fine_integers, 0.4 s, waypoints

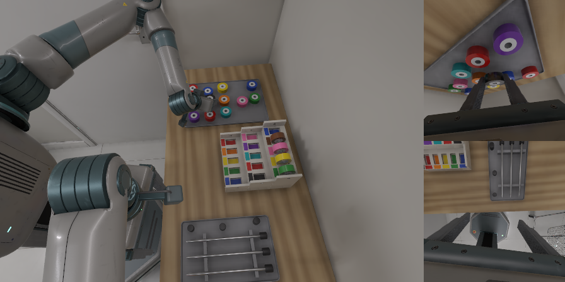R 442 -5 1061, 0 0 -100, 0 -100 0, 128. L 501 526 850, 24 67 -71, -95 32 -2, 49. Base. Camera 600 -58 1556, -8 47 -88, 99 11 -3
44238,-450,106087,31390,-4,-40,12800,50056,52558,85045,-14316,19688,5690,4850,0,0,0

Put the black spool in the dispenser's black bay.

44229,-487,106096,31404,-6,-16,12800,56929,41847,92095,-18641,21509,1584,4458,-3,-2,0
